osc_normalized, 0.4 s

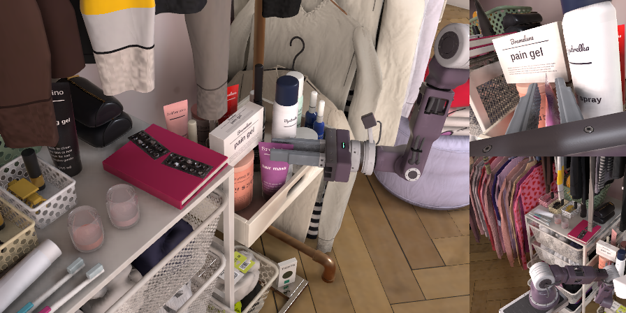R 627 99 130, 76 66 0, 66 -76 0, 23. Camera 82 695 798, 57 -50 -65, -66 -75 0

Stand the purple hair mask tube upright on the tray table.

[-0.237, -0.208, 0.136, -0.017, 0.019, 0.003, 0.59]
